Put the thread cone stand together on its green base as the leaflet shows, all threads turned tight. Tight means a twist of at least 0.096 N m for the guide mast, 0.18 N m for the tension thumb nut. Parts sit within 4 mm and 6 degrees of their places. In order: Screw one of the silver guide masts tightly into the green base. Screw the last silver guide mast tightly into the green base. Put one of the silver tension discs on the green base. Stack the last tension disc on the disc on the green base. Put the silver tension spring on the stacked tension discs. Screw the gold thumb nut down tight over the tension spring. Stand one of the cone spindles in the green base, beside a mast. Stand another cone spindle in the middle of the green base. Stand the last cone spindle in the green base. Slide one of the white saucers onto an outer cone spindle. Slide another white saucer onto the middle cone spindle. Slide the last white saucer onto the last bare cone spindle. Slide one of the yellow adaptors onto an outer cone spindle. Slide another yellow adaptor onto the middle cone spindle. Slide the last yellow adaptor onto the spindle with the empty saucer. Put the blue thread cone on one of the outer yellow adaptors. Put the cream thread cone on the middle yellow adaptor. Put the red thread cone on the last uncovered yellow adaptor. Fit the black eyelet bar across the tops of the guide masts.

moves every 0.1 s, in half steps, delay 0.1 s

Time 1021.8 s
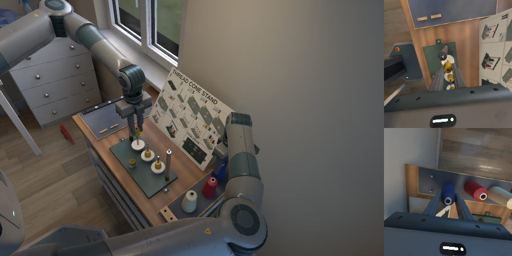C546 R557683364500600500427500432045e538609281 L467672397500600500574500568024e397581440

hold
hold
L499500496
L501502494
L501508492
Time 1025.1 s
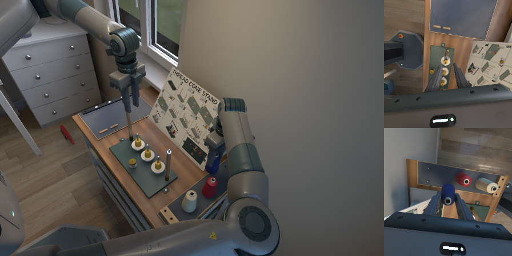C546 R545667364501600501426501432045e540602278 L462643405501600500547499588035e386566440

R349456564 L416518607500430503500e398518522
R346466569 L412552608500426500500e397538523
R344470570 L411574606500424500500
R343472568 L411586603500424500500
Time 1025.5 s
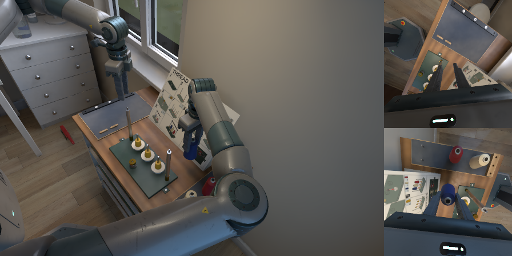C546 R521660374501600500426501432045e536598288 L450646423500600500511500599035e369567443

R343472565 L414590604501424502500
R343474561 L417590604501426502500
R342476557 L419588608503428500500e430550505
R341478555 L421586611503432500500e431546502
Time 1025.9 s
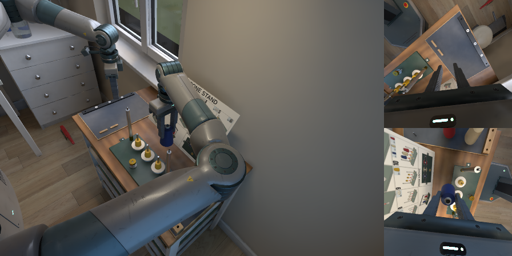C546 R496656385501600500426501432045e528595304 L436660440500600499469501595035e354576446

R351482548 L422584613503438500500e444542500
R368490541 L422586613501444502500
R401506530 L428586606502458499500
R439520518 L437586595502474499500
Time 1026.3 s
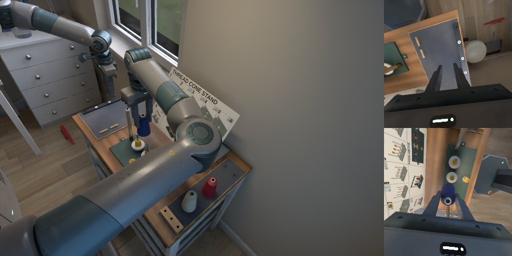C546 R473654393501600500427501432045e517593319 L424675458500600499439500579035e344583446

R471524508 L453578572
R490516500 L470568545503496500500
L485548520
R498500497 L493526507
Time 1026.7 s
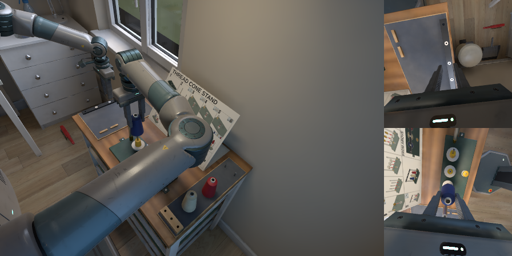C546 R467657395500600500426500432045e513595324 L416687470500600499433501574035e340590446

hold
hold
hold
hold
hold
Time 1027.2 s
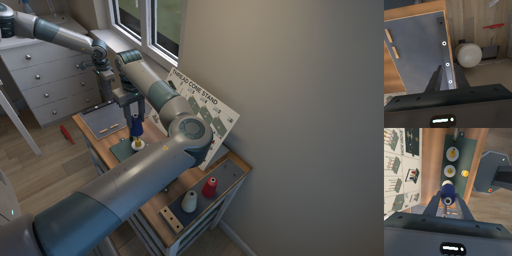C546 R467657395500600500427500432045e513596324 L416690471500600500432500574035e340591446

hold
L501496494
hold
hold
L500496497
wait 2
R500522497
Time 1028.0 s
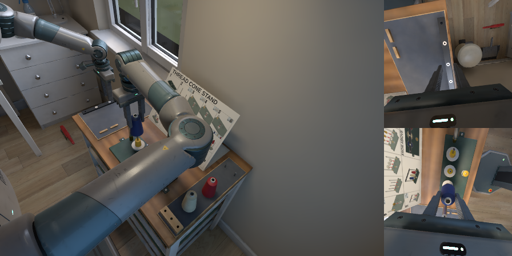C546 R467657395500600500427500432045e513596324 L416690470500600500433500574035e340591446

R502550499
R502578499
R502592499
R500588497
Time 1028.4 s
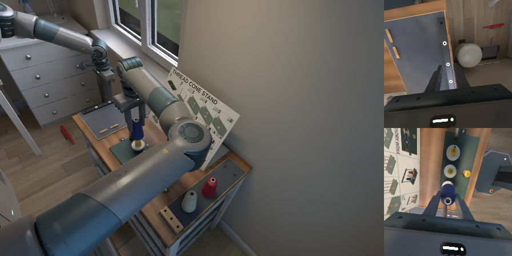C546 R468665396500600500427500432045e513599324 L416690470500600500433500574035e340591446

R499574496
R499548496
hold
hold
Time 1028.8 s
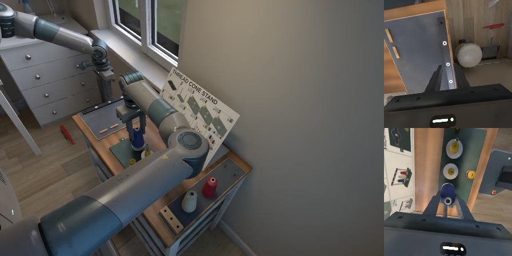C546 R467677396500600500427500432045e513607323 L416690470500600500433500574035e340591446

hold
hold
R499498498500500500515
R499492498
R499472498
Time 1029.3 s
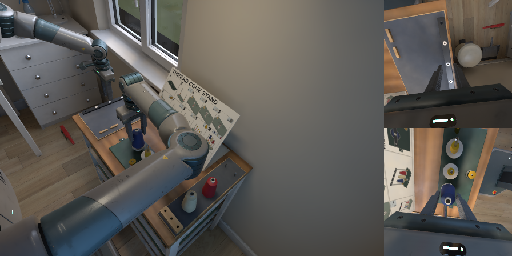C546 R467677396500600500427500432060e513608323 L416690470500600500433500574035e340591446

R499442496
R503408493
R510384486
R527386469
